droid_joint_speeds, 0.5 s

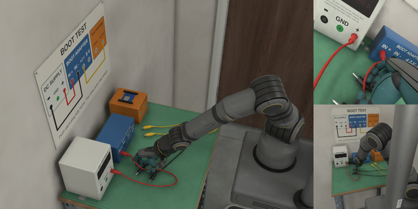R joints -69 30 -44 120 4 3 50, 481 194 5, 6 22 -97, 97 -25 1, 11, tips 14 22 91, 15 53 88, 6 37 62. Torso joints 482. Base. Camera 159 953 1061, 25 -70 -67, -95 -32 -1

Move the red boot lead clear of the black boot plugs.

[-0.08, -0.13, -0.11, 0.04, -0.04, 0.08, -0.03, 0.91, 0.002, 0.013, -0.006, 0.002, -0.015, -0.007, 0.000, 0.000, -0.004, 0.001, 0.000, 0.000, 0.000]
